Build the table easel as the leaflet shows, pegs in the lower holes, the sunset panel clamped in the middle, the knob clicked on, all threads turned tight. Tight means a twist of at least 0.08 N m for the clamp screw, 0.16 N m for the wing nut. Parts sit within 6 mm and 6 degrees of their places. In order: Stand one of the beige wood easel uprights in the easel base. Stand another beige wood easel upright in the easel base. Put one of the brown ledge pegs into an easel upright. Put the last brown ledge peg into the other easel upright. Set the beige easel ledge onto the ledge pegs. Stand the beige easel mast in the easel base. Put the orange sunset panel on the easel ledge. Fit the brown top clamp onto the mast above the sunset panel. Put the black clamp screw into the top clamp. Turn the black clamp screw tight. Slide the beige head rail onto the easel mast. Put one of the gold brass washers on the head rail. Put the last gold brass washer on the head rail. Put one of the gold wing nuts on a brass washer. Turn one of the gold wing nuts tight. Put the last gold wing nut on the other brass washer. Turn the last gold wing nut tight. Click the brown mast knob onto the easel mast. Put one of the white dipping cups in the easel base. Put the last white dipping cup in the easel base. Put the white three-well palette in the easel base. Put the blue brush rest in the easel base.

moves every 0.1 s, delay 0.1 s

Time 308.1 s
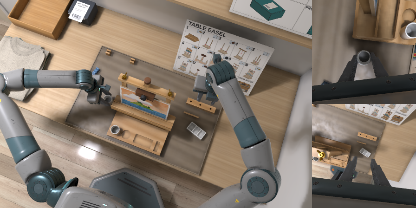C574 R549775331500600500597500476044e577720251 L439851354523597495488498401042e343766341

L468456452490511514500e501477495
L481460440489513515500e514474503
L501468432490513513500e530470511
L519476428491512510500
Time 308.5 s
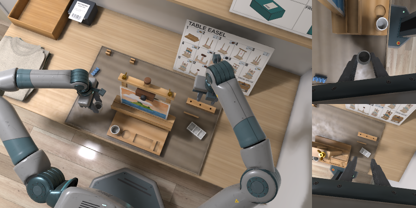C574 R549775331500600500597500476044e577720251 L430838339507598484478486403042e341760338

L535485429494511506500
L546493431496510503500
L555503437498508498500e575483523
L560511444500506494500e576488520
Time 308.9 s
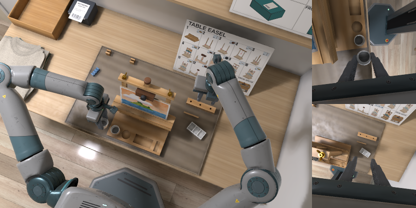C574 R549775331500600500597500476044e577720251 L441834318498598478468478408042e357751344

L560519459503503489500
L556526474506502484500
L542530494508500482500
L527528509509498481500
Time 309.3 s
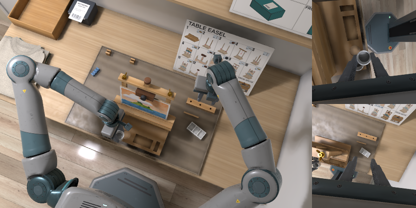C574 R550775331500600500597500476044e577720251 L459840306508598482462486408042e378748350

L513521514507498485500
L504513513505498490500
L501506508
hold
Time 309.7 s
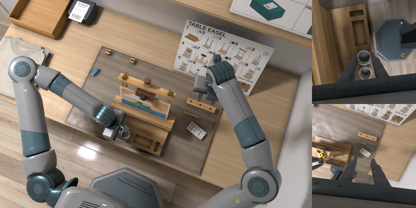C574 R549775331500600500597500476044e577720251 L464847310523597490463499407042e376755352

L500501501501499499500
hold
hold
hold
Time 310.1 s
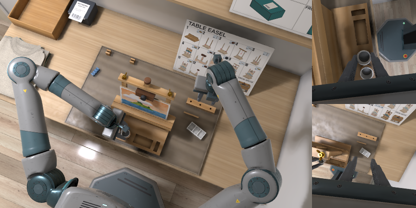C574 R549775331500600500597500476044e577720251 L464847311524597491464500407042e375756352

L500502499500509500500
L500504499500517500500
L500507499500523500500
L500507499500524500500e504505502
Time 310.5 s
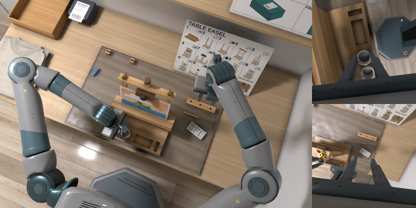C574 R549775331500600500597500476044e577720251 L464848311523597488454500411042e375757352

L499508499500518500500
L500507499
L500506499500503500500
L500505499500498500500
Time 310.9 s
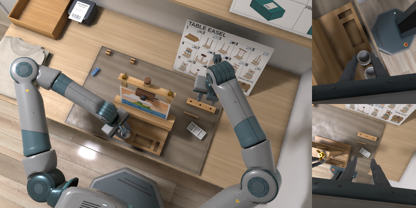C574 R549775331500600500597500476044e577720251 L464851311520597484438500421042e376759352

L500504499500491500500
L500503499500484499500
L500502499500478499500
L500501499500477499500
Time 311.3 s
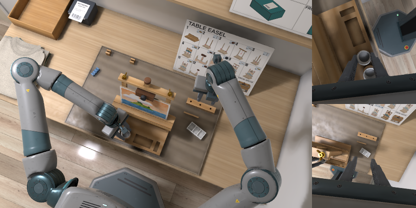C574 R549775331500600500597500476044e577720251 L464853311522597486447500415042e376760353

L500500499500483500500
hold
hold
hold
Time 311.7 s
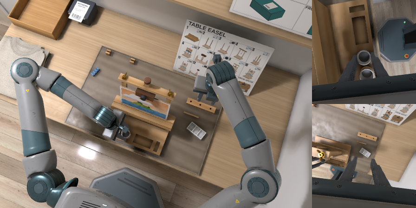C574 R549775331500600500597500476044e577720251 L464853311524597490463500407042e375760353

hold
hold
L500500499500500500520
hold
hold
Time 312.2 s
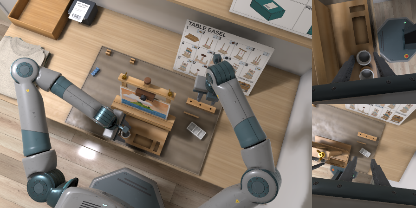C574 R549775331500600500597500476044e577720251 L464853311524597490463500407062e375760353

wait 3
R500507497500501500500 L499495499
R500518495500503500500 L497490500
R501537492500507500500 L494482501e489486495
R501554488500510500540 L489475503
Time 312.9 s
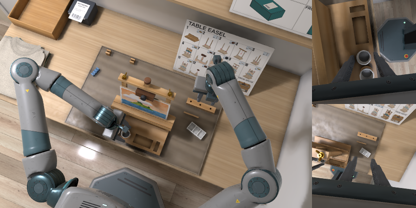C574 R549779330500600500597500475044e578722250 L463851311524597490463500407062e374759352

R501569485500512500540 L479470507
R501578483500514500540 L467470512
R500583482500515500534e521529498 L453477517
R500585482500515500500e518529500 L443486522
